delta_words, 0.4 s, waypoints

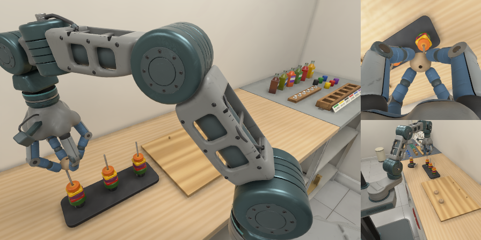R -280 344 380, 1 100 0, -78 1 63, 34, tips 0 -28 156, 26 0 155, 0 26 155, -26 0 155. Base. Camera 516, 0 52 86, 100 1 0

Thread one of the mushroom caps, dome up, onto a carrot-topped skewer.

R left 7 near 7 tipaway 0 close 15t500506498i490500496m500489496r510500496 B500500500
